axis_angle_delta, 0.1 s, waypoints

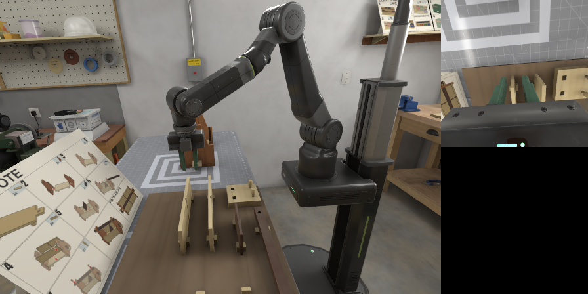R 568 151 111, -1 -6 -100, -100 -2 1, 29. Base. Camera 479 835 453, -2 -93 -38, -100 4 -5

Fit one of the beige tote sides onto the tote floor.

position: 0.3 7.0 0.0; rotation: 1.00 0.00 -0.01 18.6; gripper: 2.6
base: 0.0 0.0 0.0
